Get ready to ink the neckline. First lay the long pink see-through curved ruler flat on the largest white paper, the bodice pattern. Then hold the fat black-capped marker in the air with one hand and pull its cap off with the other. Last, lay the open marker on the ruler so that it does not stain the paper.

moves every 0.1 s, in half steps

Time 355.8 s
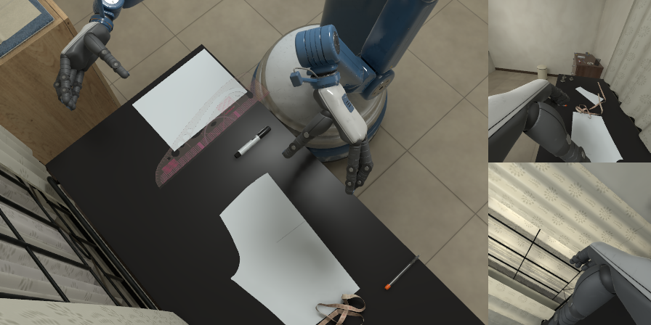C571 R395790399545498411411504455136t521485675i530648677m506649678r482650673l460647646e471814544 L537771336467575443414500551136t521515675i530352677m506351678r482350673l460353646e582820423

R502498501 L502498501
Ri499500500m500498500
Ri497500500m500473498r500485502l500497502
Ri494500500m501437479r501441491l502469509
Ri493500499m502422446r502416458l508424494
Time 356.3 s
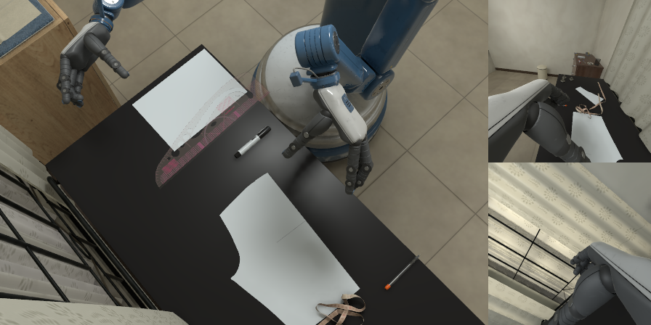C571 R395790399545498411411505455119t521485675i525648677m506601667r483609671l461627653e471814544 L537771336467575443414501551136t521515675i530352677m506351678r482350673l460353646e582820423

Rm503444439r503428424l510413455
Rm502476456r502467435l506445432
Rr501494464l502485450
R503496499m500498491r501500491l499501478
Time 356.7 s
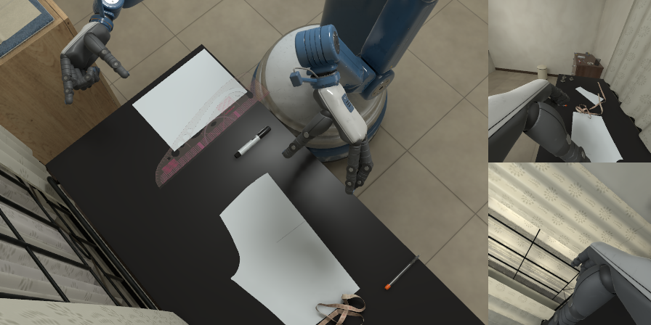C571 R395790400545498411411505455097t521484675i522643678m509562612r485557596l469555590e471814544 L537771336467575443414500551136t521515675i530352677m506351678r482350673l460353646e582820423

Rm500500493r501500497l501501494
Rr500500498l501500497 Li499500500m500502500
Rl501500498 Li497500500m500527498r500515502l500503502
Rl501500499 Li494500500m501563479r501559491l502532509
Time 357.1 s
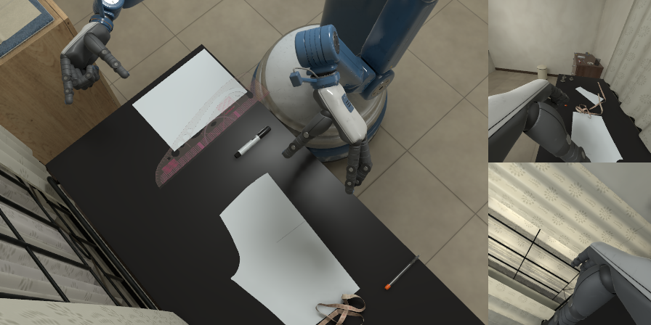C571 R395789399545498411411505455097t521484675i522643678m509562605r486557594l470555585e471814544 L537771336467575443414500551134t521515675i528352677m506368677r482359674l460355647e582820423

Li493500499m502578446r502584458l509576494
Lm503556439r503572424l511587454
Lm502524456r501534433l506555433
Lm501505483r501506464l502516451
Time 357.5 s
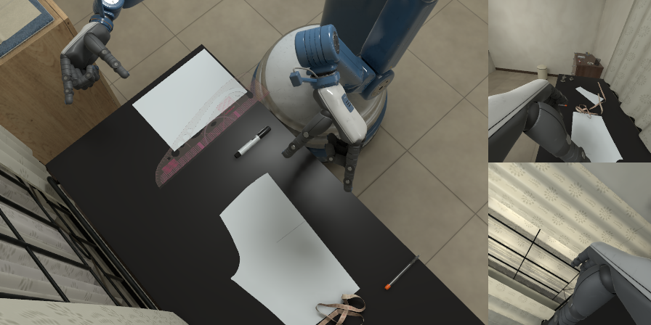C571 R395789399545498411411505455097t521484675i522643678m509562605r486557594l470555585e471814544 L537771336467575443414500551097t521516675i522357678m509438613r485444599l470447597e582820423

Lm500502491l501499481
Ri499501500 Li499499500m500500493r501499498l501499493
R512502507500502496500t500503501i499498500 L499504502494502494500t500497501i499502500r501500499l501499495
R528506516502504489500t500507501i500494500 L490512501486508485500t500493501i500506500l500499496
